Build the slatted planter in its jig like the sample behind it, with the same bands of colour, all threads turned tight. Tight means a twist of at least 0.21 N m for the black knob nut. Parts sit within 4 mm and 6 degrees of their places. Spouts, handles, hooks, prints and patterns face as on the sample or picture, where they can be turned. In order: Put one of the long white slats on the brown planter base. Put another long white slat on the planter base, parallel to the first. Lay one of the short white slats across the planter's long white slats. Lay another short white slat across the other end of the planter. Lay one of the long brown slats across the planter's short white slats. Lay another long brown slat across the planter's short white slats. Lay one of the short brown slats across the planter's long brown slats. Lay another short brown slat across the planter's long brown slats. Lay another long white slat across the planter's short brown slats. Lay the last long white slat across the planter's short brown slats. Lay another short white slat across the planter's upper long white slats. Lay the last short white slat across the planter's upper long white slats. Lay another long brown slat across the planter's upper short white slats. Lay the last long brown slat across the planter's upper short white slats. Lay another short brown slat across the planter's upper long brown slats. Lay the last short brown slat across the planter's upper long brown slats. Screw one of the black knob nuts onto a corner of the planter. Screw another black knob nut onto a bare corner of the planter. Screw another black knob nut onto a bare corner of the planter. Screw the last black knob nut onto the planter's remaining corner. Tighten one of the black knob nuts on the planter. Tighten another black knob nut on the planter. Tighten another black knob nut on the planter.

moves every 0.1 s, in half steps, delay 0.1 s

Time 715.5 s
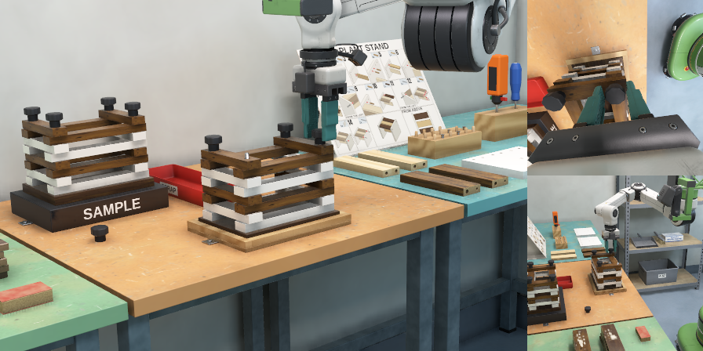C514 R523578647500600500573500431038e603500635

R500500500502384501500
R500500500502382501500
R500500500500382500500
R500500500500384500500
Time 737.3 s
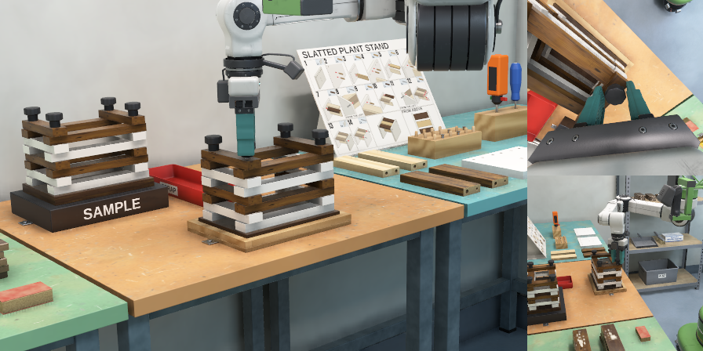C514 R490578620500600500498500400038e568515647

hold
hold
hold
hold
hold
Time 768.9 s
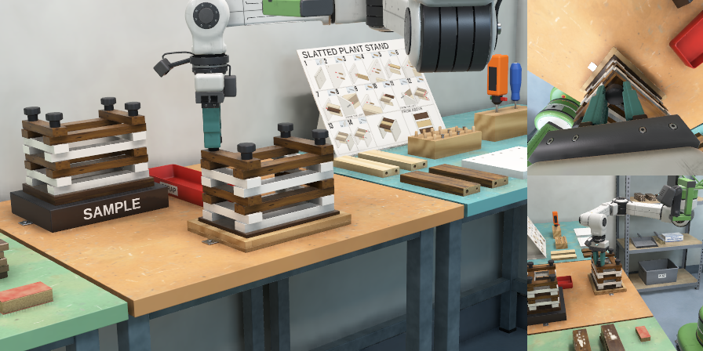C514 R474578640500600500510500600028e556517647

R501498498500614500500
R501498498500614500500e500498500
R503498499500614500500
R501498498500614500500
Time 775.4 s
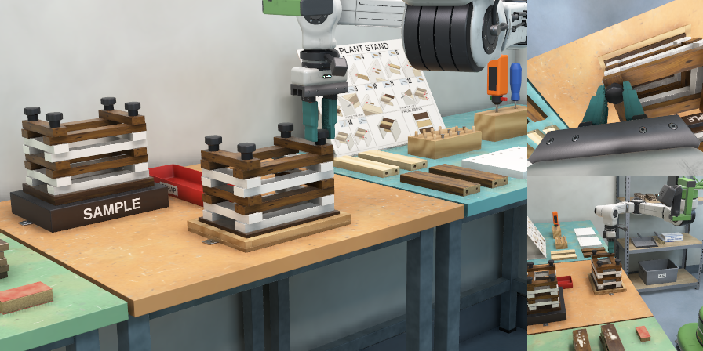C514 R523578647500600500414500449028e605525637

R500498500500614500500
R500498500500616500500
R500498500500616500500e500508500
R500498500500616500500
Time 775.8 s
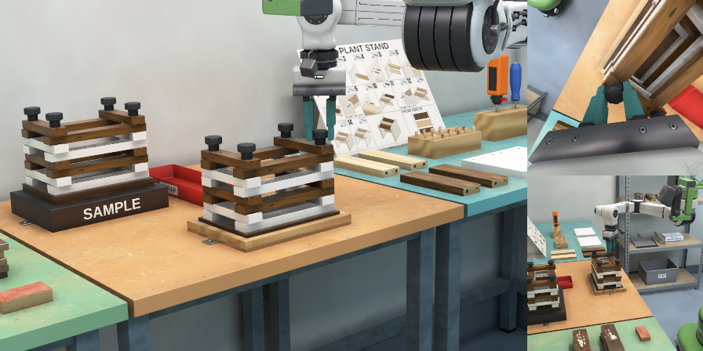C514 R523578647500600500402500519028e605525637

R500498500500616500500
R500498500500616500500
R500498500499618502500
R498498499499618502500
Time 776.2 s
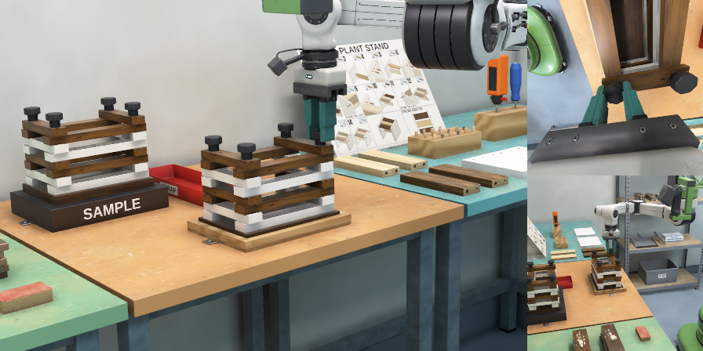C514 R523578647500600500446500584028e605526637

R498498499499618502500
R497498501499618502500
R499498502499618502500e503508499
R499498502499618502500
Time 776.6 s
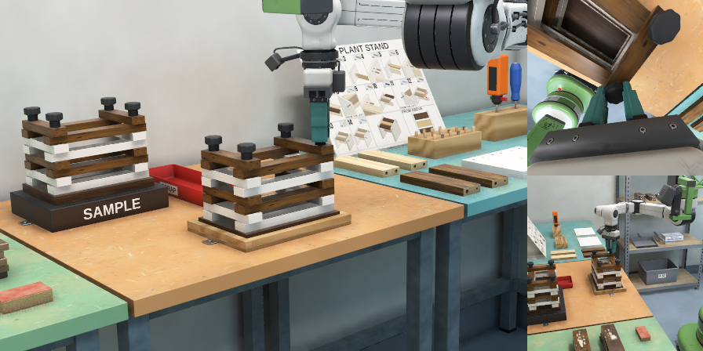C514 R523578646500600500526500597028e605526637

R499498502500618500500
R499498502500618500500
R499498502500620500500e500506500
R499498502500620500500
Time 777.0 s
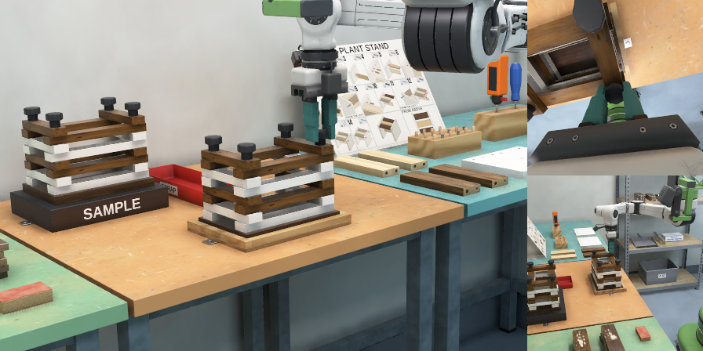C514 R523578646500600500588500547028e605526637

R499498502500620500500
R499498502500612500500
R500498500500576500500
R500498500
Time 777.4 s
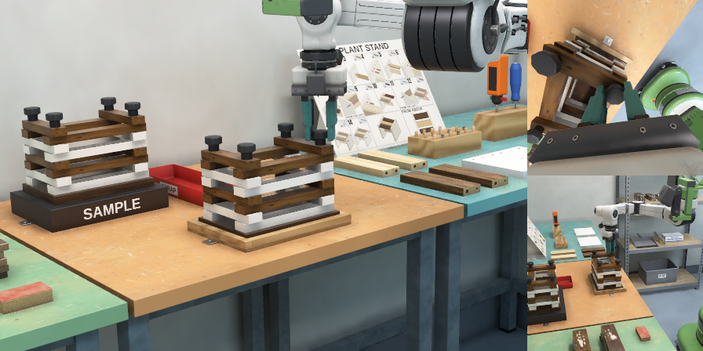C514 R523578647500600500595500469031e605527637

hold
R500498500500504500500
hold
R500498500500504500514
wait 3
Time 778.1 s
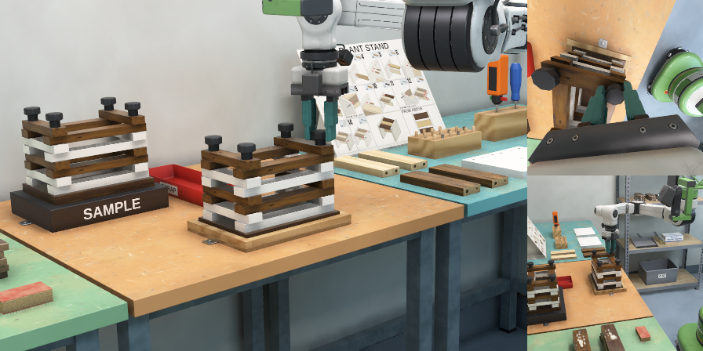C514 R523578647500600500590500457030e605527637

hold
hold
hold
hold
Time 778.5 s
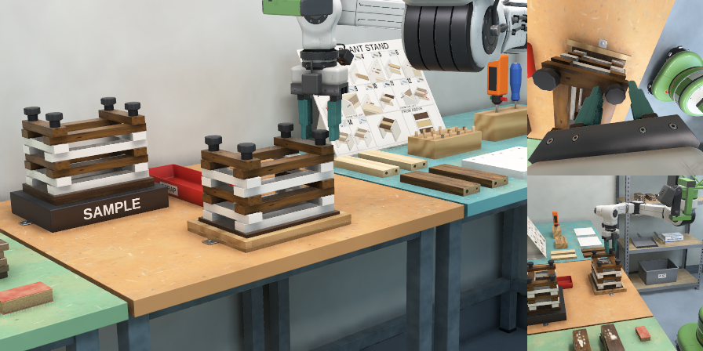C514 R523578647500600500590500456044e605527637

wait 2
R500480500
R498460499500494500500
R495454506500468500500e491480505
R490458513500436500500e485482509
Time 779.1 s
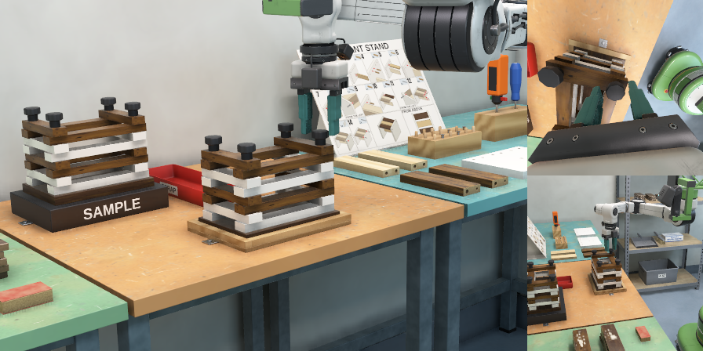C514 R523574647500600500590500457044e604525637

R485474517500412500500e482488509
R482486520500400500500e482492509
R483494523500394500500e478498510
R483498523500392500500
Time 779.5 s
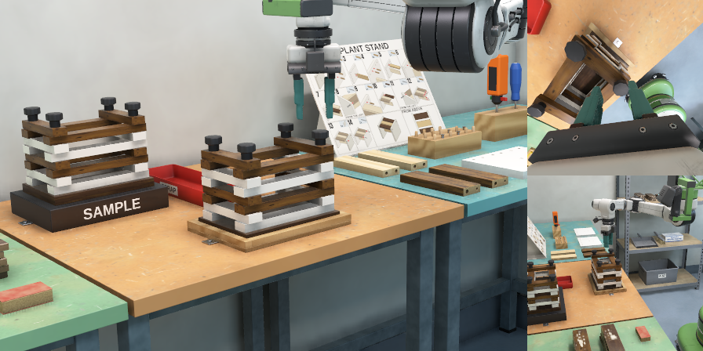C514 R520568650500600500599500512044e601522639

R482500520502392501500
R482500520502392501500
R481502522500392500500
R483504523500392500500
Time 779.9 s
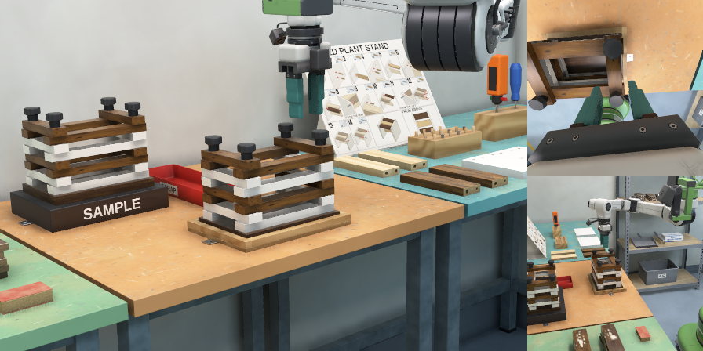C514 R516568655500600500563500578044e597522641

R483504523500392500500
R483504523500390500500
R481504522500390500500e481506509
R482506520502392501500e481508507
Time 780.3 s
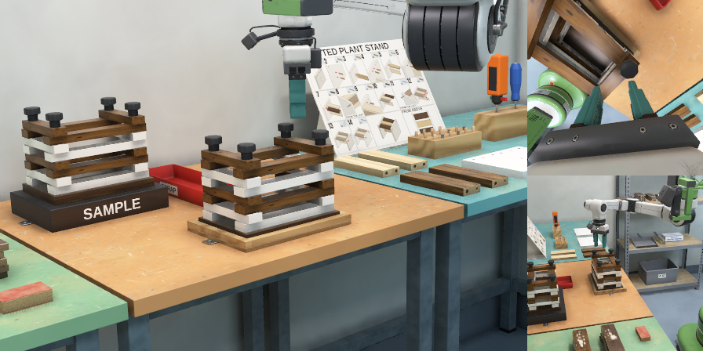C514 R513569660500600500491500600044e592521642

R482508520500392500500e480506506
R484510521500396500500
R484518519500412500500
R488526516500436500500
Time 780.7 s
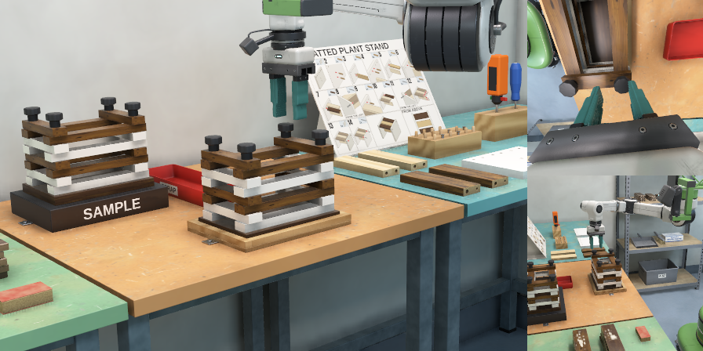C514 R509571664500600500424500565044e588523644

R494532508500464500500
R497532501500486500460
R500520500499498502460
R500508500502500501460
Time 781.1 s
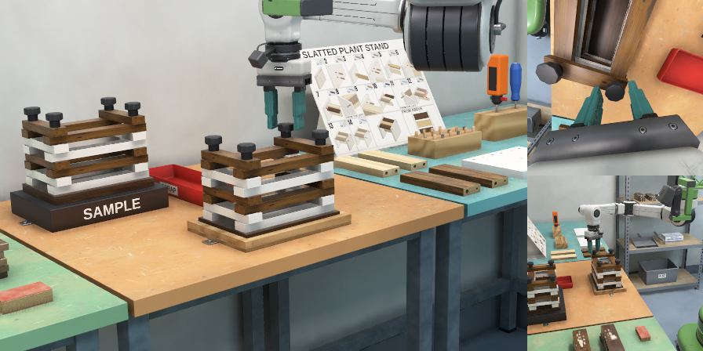C514 R508577666501600500408501539044e586525644

hold
R501498498500500500500
R500498500498502499464
hold
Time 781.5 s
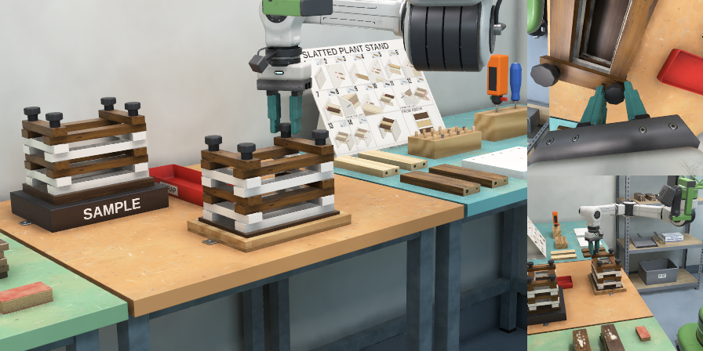C514 R508578666500600500408500539029e587526644

R500498500500500500500
hold
hold
R500498500500542500500
R500498500500584500500
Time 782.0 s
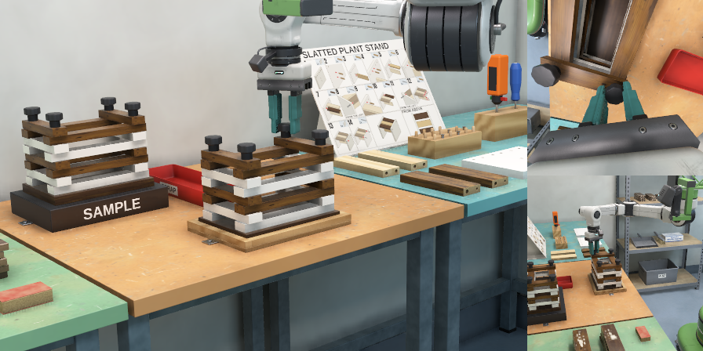C514 R508578666500600500408500539028e587526644

R500498500500604500500e500506500
R500498500500604500500
R500498500500604500500
R500498500500606500500
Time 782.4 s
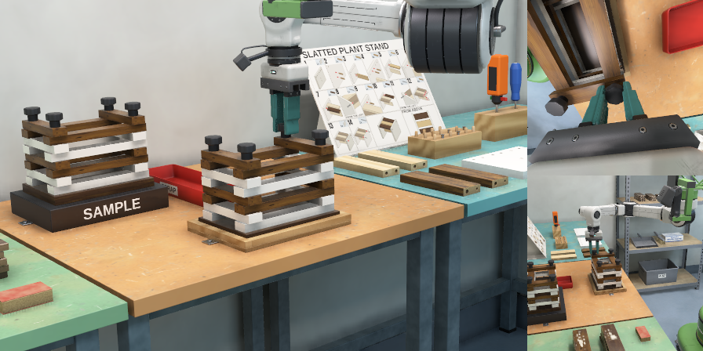C514 R507578666500600500451500587028e587527644

R500498500500606500500e496510500
R500498500500606500500
R500498500500604500500
R500498500500604500500
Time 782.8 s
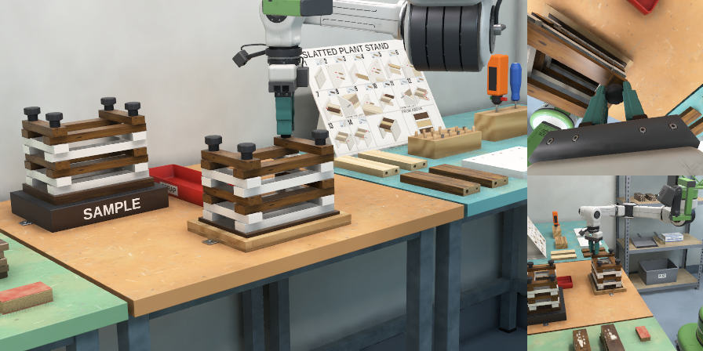C514 R507578666500600500524500597028e586528644

R500498500500606500500
R500498500500606500500
R500498500500606500500e496510500
R500498500500604500500
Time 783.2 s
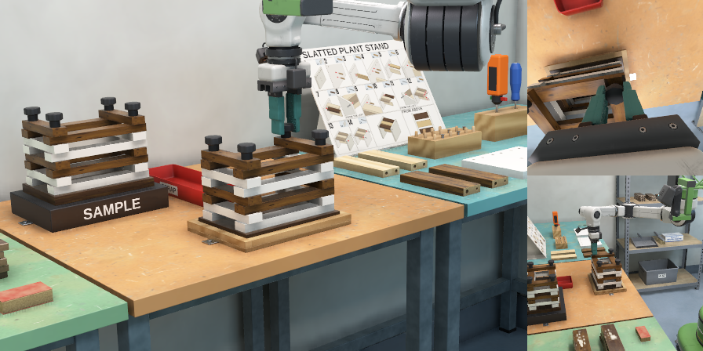C514 R507578666500600500584500554028e586529644

R500498500500604500500
R500498500500606500500
R500498500500606500500
R500498500500598500500e502488501
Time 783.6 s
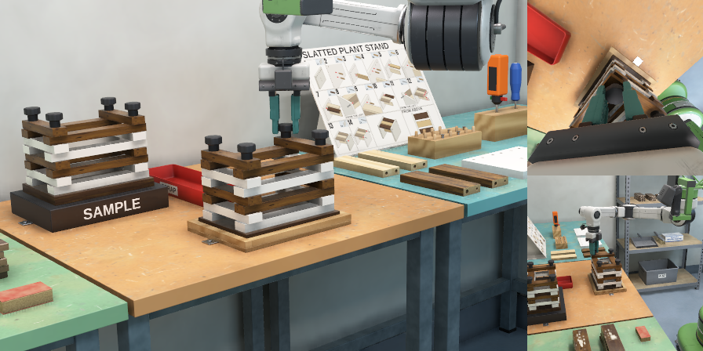C514 R508578666500600500598500483028e586531644

R500498500500564500500
R500498500500530500500
hold
hold
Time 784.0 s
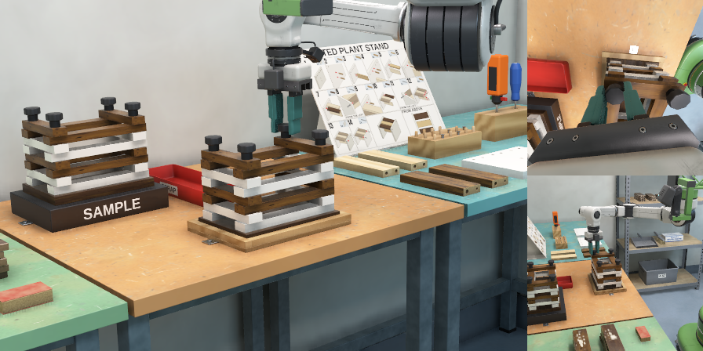C514 R508578666500600500581500441030e586529644

R498498499500504500514
hold
hold
hold
R500498500
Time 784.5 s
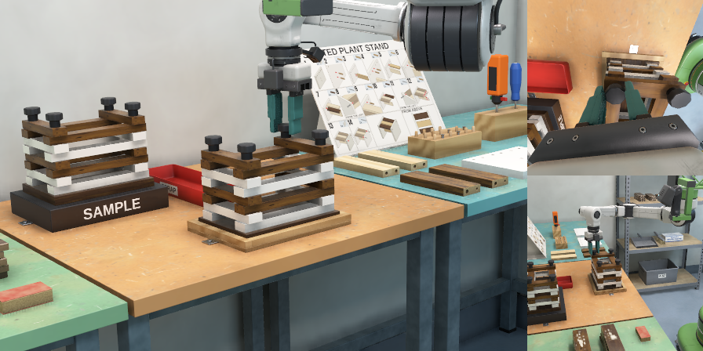C514 R507578666500600500580500440038e586529644

hold
hold
hold
R501480498
R499458493500498500500
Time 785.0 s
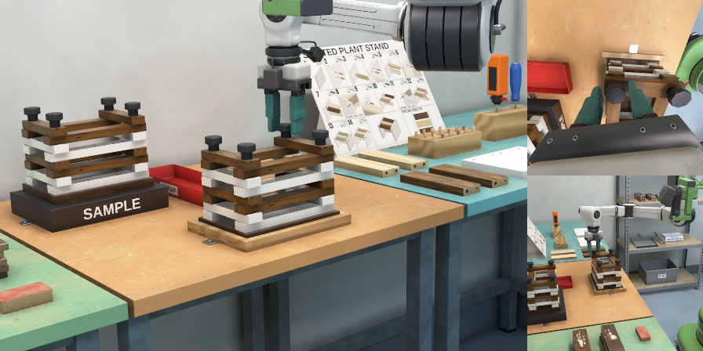C514 R507578666500600500580500439044e586529644

R488450468500490500500
R476458438500478500500e491458505
R466474412500468500500
R463488399500464500500
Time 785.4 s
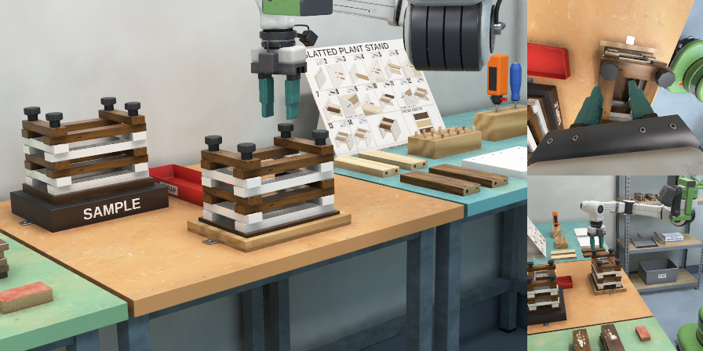C514 R504568658500600500586500448044e585523644

R461502394498462499500e466486506
R461506394498460499500e459488508
R461510394500460500500e450500508
R461514398500462500500
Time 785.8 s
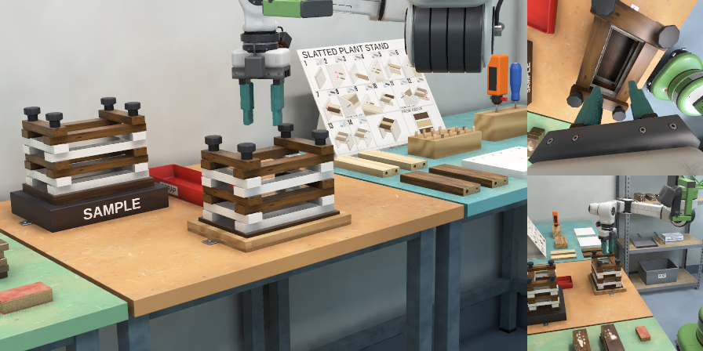C514 R496569636500600500597500474044e578520646

R470522418500472500500
R479528442497482501500
R489534471497492501500
R496534489500498500460
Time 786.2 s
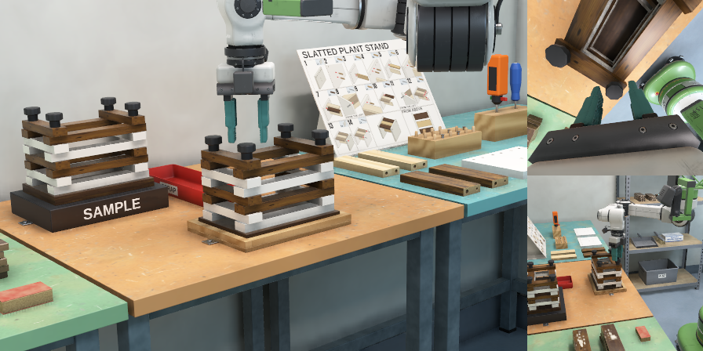C514 R490574620500600500600500492044e568522647

R500522500500500500460
R500508500500500500460
hold
hold
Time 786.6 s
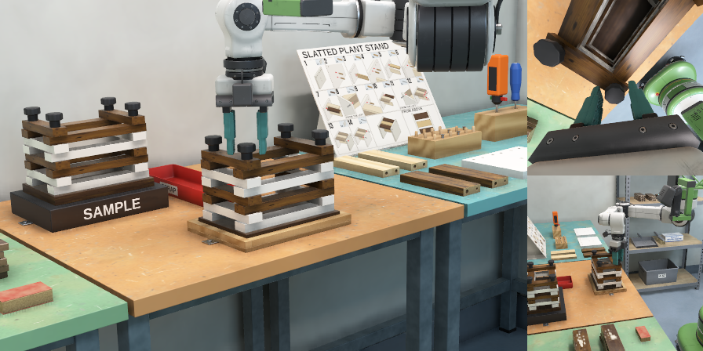C514 R490578620500600500600500492041e568525647

R500498500500500500464
hold
hold
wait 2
R500498500500522500500
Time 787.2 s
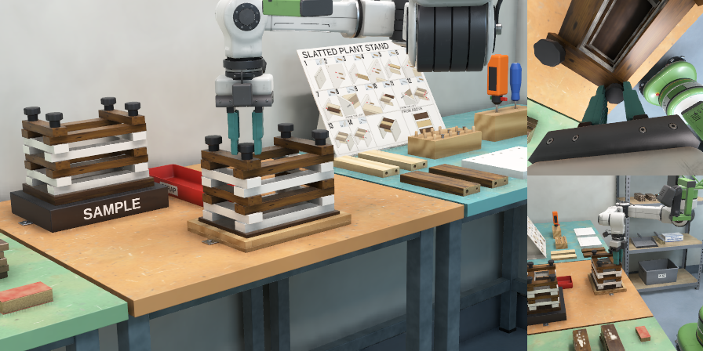C514 R490578620500600500600500492029e567525647

R500498500500542500500
R500498500500534500500
R502500501500518500500
hold
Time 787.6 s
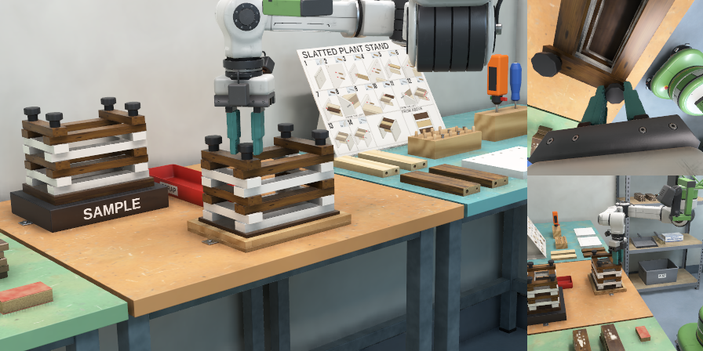C514 R490578620500600500597500475030e567525647

hold
R500500500500504500526
hold
hold
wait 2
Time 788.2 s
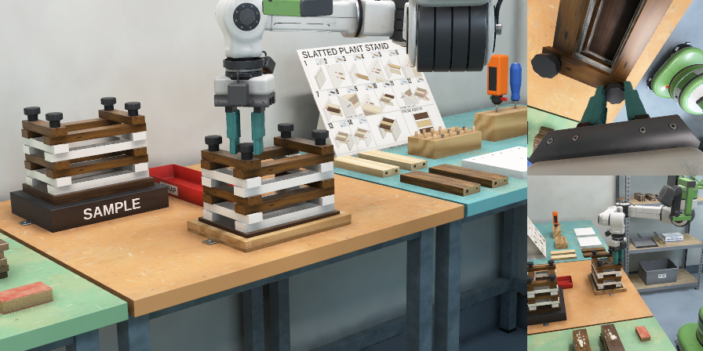C514 R490578620500600500596500474036e568525647

R501498498
hold
hold
R500496500
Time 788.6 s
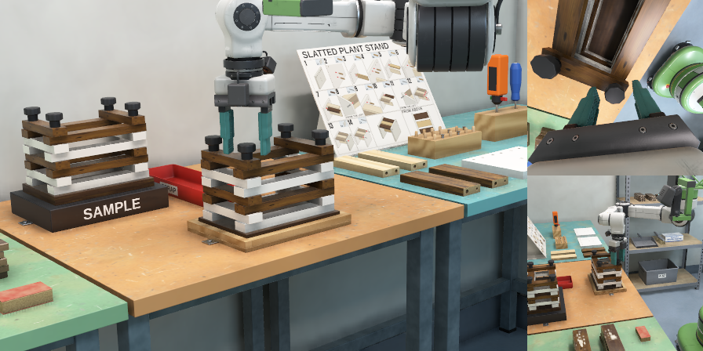C514 R490578620500600500596500472056e568525647

R500484500
R500466500
R500446500
R500430500
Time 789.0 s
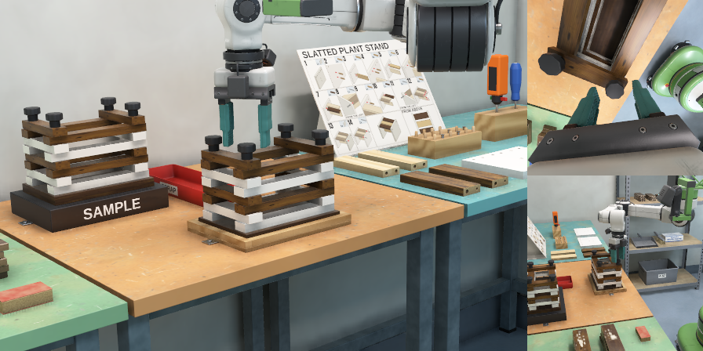C514 R490573620500600500596500472056e568523647

R500422500
R500424500e502444496
R501440498e501442494
R501458498e503456495
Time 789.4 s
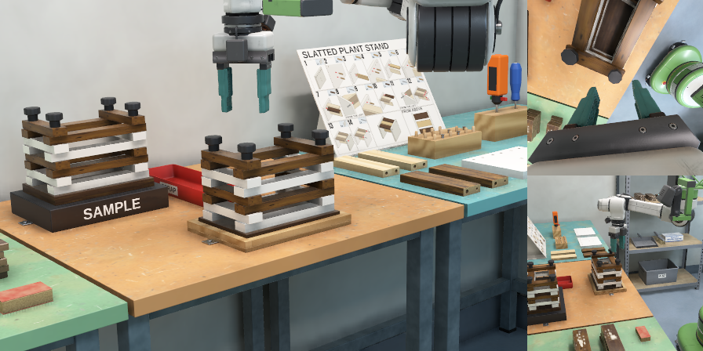C514 R490558620500600500596500472056e567513647

R500480500e502476496
Re503492499
hold
hold
